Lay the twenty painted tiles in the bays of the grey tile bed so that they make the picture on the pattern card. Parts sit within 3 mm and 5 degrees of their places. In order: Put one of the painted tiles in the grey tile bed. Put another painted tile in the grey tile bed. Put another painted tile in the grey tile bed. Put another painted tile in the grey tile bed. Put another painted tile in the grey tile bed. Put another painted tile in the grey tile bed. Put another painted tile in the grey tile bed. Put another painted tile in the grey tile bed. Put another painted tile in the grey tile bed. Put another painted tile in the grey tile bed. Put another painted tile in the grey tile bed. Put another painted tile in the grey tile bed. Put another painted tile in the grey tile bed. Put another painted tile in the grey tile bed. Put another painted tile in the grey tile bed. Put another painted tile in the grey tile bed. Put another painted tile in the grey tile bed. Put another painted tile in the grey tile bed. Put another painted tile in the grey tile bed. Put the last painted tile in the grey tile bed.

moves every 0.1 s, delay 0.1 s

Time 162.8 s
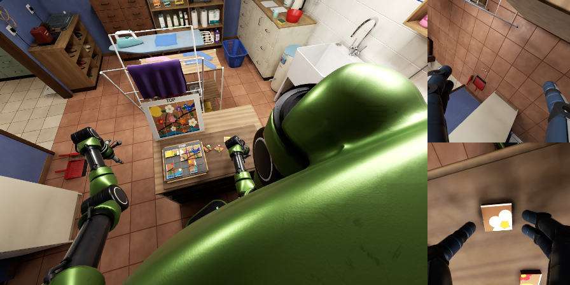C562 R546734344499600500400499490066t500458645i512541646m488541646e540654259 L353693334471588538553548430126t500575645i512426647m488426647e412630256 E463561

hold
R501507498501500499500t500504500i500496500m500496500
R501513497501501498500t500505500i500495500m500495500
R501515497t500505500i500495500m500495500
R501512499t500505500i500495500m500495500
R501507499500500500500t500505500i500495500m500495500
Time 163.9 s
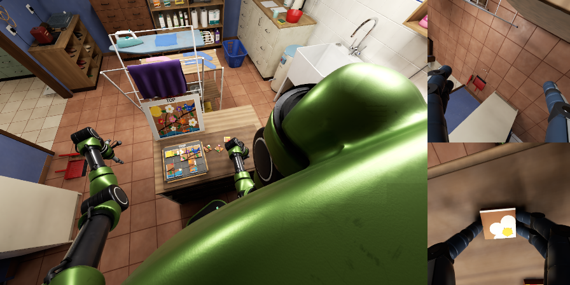C562 R547739344500600500400500491047t500469645i512533646m488532647e540654261 L353693334471588538553548430126t500575645i512426647m488426647e412630256 E463561

R501492499t500501500i500499500m500499500
R499484499500499499500t500505499i500497499m500497499
R490474498500492499500t500510498i500496499m500496499
R477469497500484498500t500510498i500494499m500494499
R459471496501472497500t500509498i500493499m500493499
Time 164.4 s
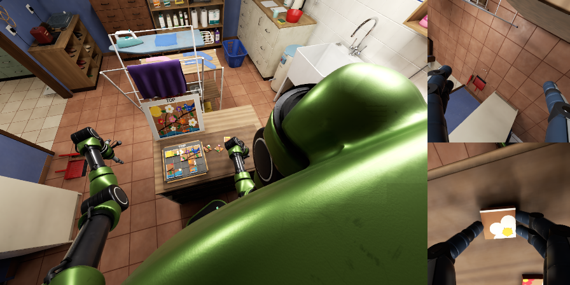C562 R546735343501600500401501489045t500470645i512531646m488531647e540654259 L353693334471588538553548430126t500575645i512426647m488426647e412630256 E463561

R444479495501462496500
R433488494502454496500
R428495494502449496500
R425499493503447497500
R424500494504446497500
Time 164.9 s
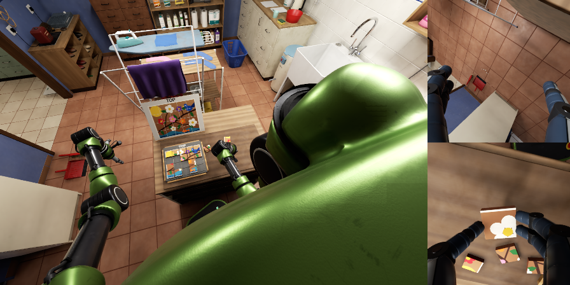C562 R524727342506600504419507441044t500471645i512531647m488531647e548653256 L353693334471588538553548430126t500575645i512426647m488426647e412630256 E463561

R424501493504447498500
R424501493505447499500
R426502493505448500500
R430503494505451501500
R441505495504458501500
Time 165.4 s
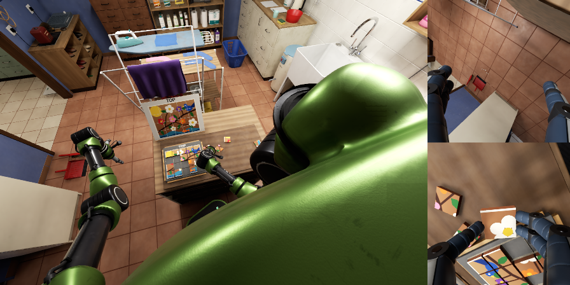C562 R494727339504599514481514403044t500471645i512531647m488531647e552653261 L353693334471588538553548430126t500575645i512426647m488426647e412630256 E463561

R455506496503467501500
R472505497502480501500
hold
hold
R500500499500499501500
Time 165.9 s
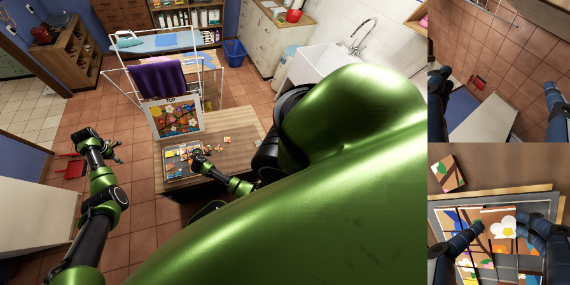C562 R476729338497598518523519404044t500471645i512531647m488531647e551654264 L353693334471588538553548430126t500575645i512426647m488426647e412630256 E463561

hold
hold
R500505500500500501500
R500510500500500502500
R500512500
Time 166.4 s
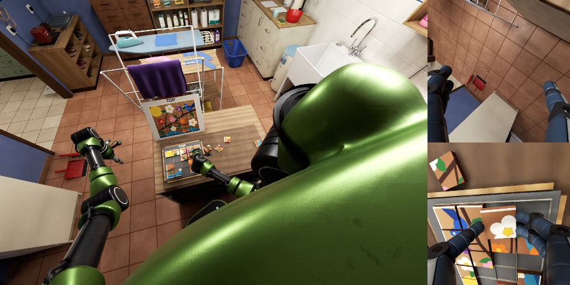C562 R475730338496598518524519405044t500471645i512531647m488531647e551654264 L353693334471588538553548430126t500575645i512426647m488426647e412630256 E463561

R500509500
R501505499
hold
hold
hold
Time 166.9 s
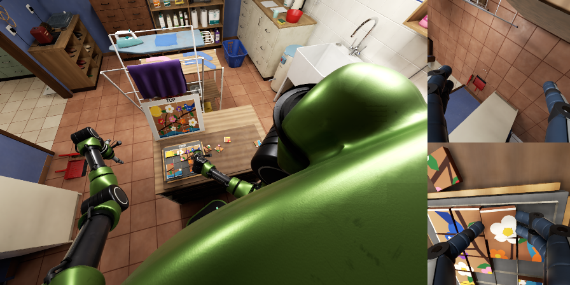C562 R475733338495598518524519405044t500471645i512531647m488531647e550654264 L353693334471588538553548430126t500575645i512426647m488426647e412630256 E463561

Rt500506499i500495499m500494499
R500500500t500502500i500498500m500498500
Rt500499500i500501500m500501500
R500498500t500498500i500502500m500502500
R501492499t500497500i500504500m500504500
R503485499500501500500t500496500i500505500m500505500
R512482501500504500500t500490500i500509500m500509500
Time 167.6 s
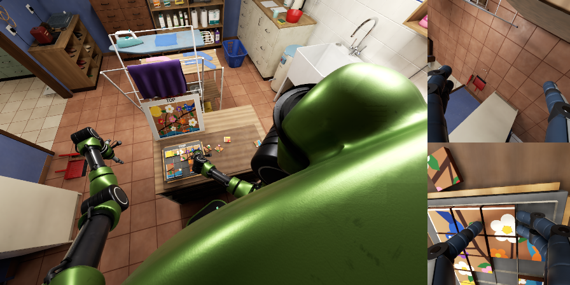C562 R475732338495598518523519405049t500468645i512534647m488534647e550654264 L353693334471588538553548430126t500575645i512426647m488426647e412630256 E463561

R525484503499509499500i500507500m500507500
R543489507498515499500t500493500
R558492510498521499500
R570496511497525500500
R576498512497528500500
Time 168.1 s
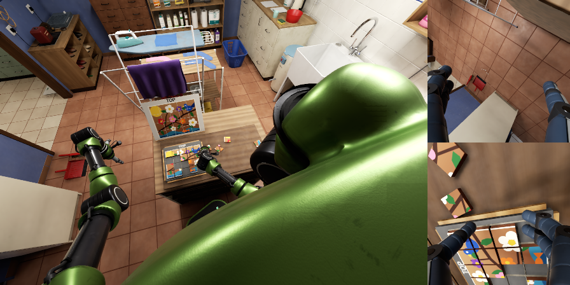C562 R490727341498599517507517402066t500458646i512541647m488541647e554653259 L353693334471588538553548430126t500575645i512426647m488426647e412630256 E463561

R579499513497529500500
R581499513497529500500
R581499513497529500500
R581499513497529500500
R581499513497530500500
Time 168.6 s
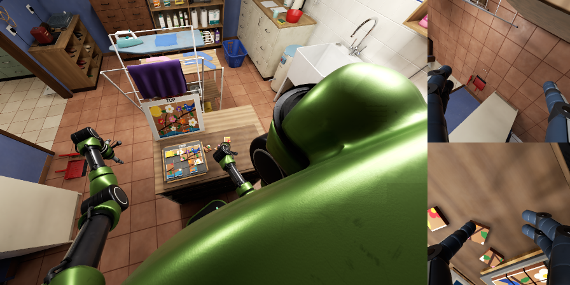C562 R522727347502599511467511406067t500458646i512541647m488541647e551651249 L353693334471588538553548430126t500575645i512426647m488426647e412630256 E463561

R582499514497530501500
R582500513497529501500
R582500514497529501500
R582500514497529501500
R582501514497529501500
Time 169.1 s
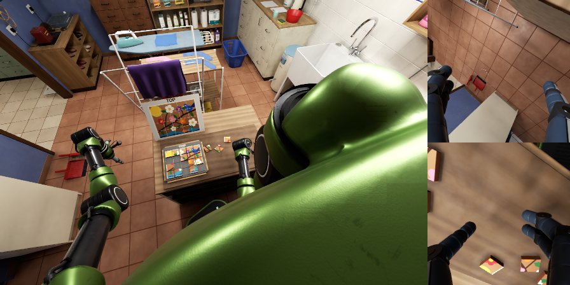C562 R554727352503600505432505427067t500458646i512541647m488541647e539652251 L353693334471588538553548430126t500575645i512426647m488426647e412630256 E463561

R580505513498528502500
R576509512498527502500
R564514510498523501500
R550517507499518501500
R531514504499511500500
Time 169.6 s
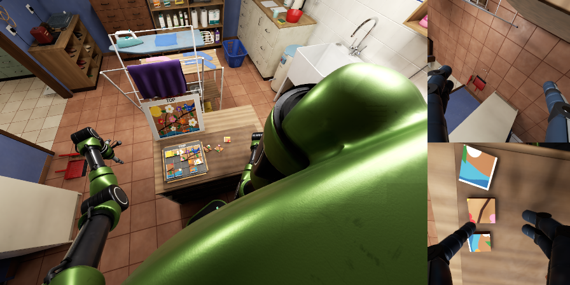C562 R584730357500600501410500457067t500458646i512541647m488541647e537655269 L353693334471588538553548430126t500575645i512426647m488426647e412630256 E463561

R516508502
hold
hold
hold
hold
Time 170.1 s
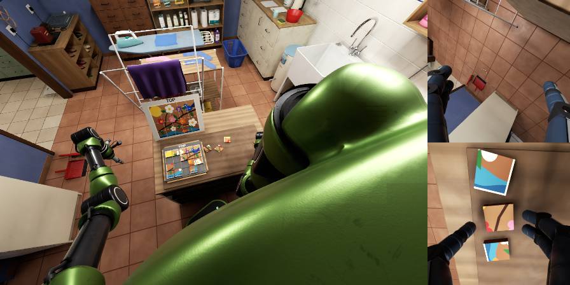C562 R590733359500600500407500463067t500458646i512541647m488541647e540655275 L353693334471588538553548430126t500575645i512426647m488426647e412630256 E463561

R500508499t500505500i500495500m500495500
R500515499
R499517499t500505500i500495500m500495500
R500513499t500505500i500495500m500495500
R500507499t500505500i500495500m500495500
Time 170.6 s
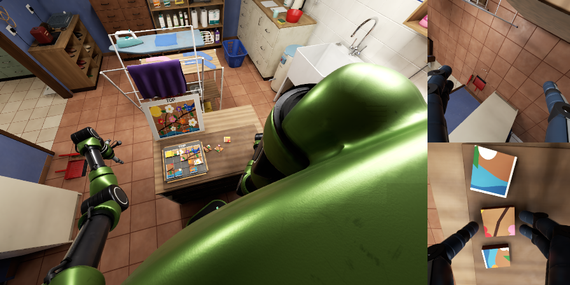C562 R589738358500600500407500463057t500462646i512537647m488537647e540655276 L353693334471588538553548430126t500575645i512426647m488426647e412630256 E463561

Rt500505500i500495500m500495500
R500500499t500505500i500495500m500495500
Rt500505500i500495500m500495500
Rt500505500i500495500m500495500
R501499499t500500499i500499500m500495500
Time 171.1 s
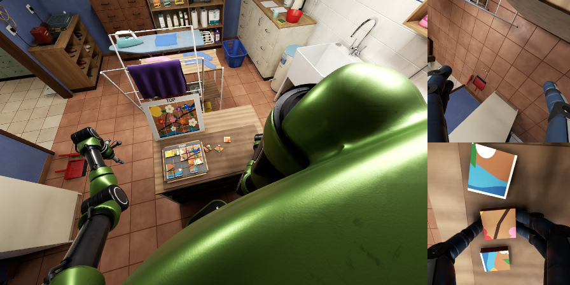C562 R589739359500600500407500463046t500469646i512532647m488533647e541655277 L353693334471588538553548430126t500575645i512426647m488426647e412630256 E463561

R501492499t500501500m500499500
R499483499500501500500t500505499i500496499m500497499
R489473498500507500500t500509498i500494499m500496499
R475469497500515501500t500511497i500492498m500493498
R456472494500526501500t500509498
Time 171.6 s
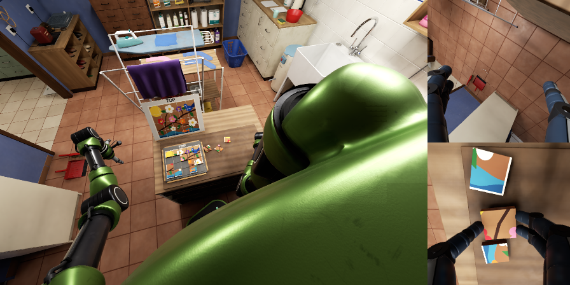C562 R588733358500600500406500467044t500470645i512531647m488532647e540655275 L353693334471588538553548430126t500575645i512426647m488426647e412630256 E463561

R441479493500536502500
R429488492500543503500
R423494491501547504500
R420496490506548506500
R420495489511549507500
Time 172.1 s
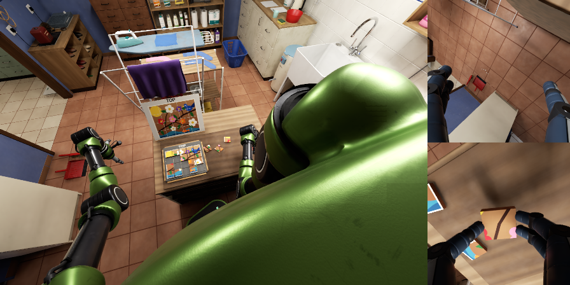C562 R562727356497600503402497519044t500471645i512531646m488531646e539655273 L353693334471588538553548430126t500575645i512426647m488426647e412630256 E463561

R419494487515549510500
R420493487516549513500
R419494487514548516500
R419495488509548518500
R419498489504547519500
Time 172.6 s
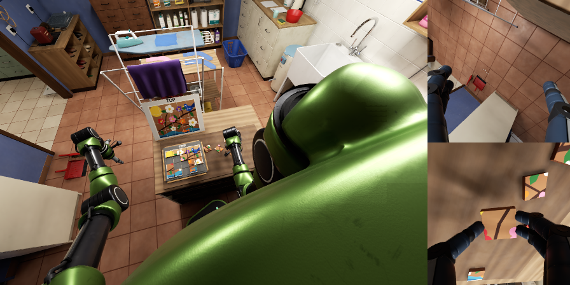C562 R529725352492596527437474574044t500470645i512531646m488531646e540655266 L353693334471588538553548430126t500575645i512426647m488426647e412630256 E463561

R419499490500547518500
R418501490495548515500
R418503490490549512500
R417505491486549507500
R417506491484549502500
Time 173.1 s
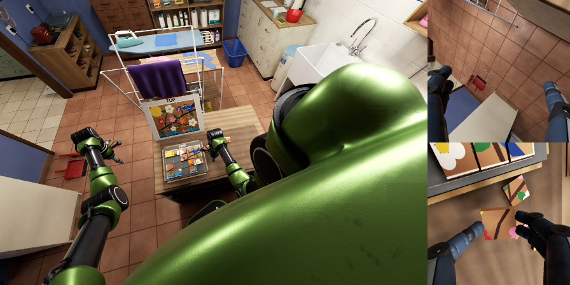C562 R496725348494595530503470595044t500470645i512531646m488531646e539655270 L353693334471588538553548430126t500575645i512426647m488426647e412630256 E463561

R416506491486549499500
R416505491490550498500
R416503490495550498500
R416501490498549499500
R419501490500548500500
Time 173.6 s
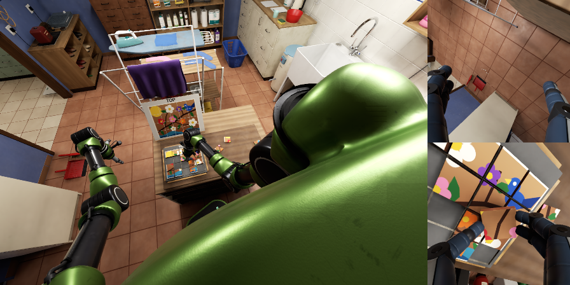C562 R463728344513598514564481574044t500470645i512531646m488531646e526653286 L353693334471588538553548430126t500575645i512426647m488426647e412630256 E463561

R423502490501545500500
R435503492502539500500
R449504494502530500500
R469503496501519501500
hold
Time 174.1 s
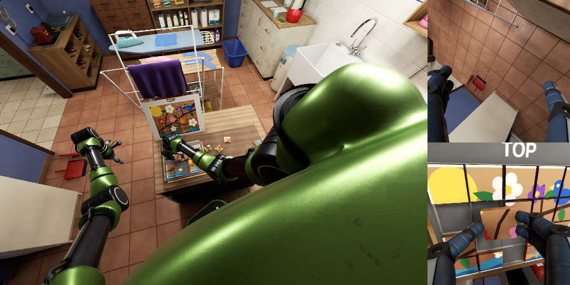C562 R436729341521598506593478529044t500470645i512531646m488531646e510647293 L353693334471588538553548430126t500575645i512426647m488426647e413630256 E463561

R496500499
hold
hold
hold
R501504500501500500500
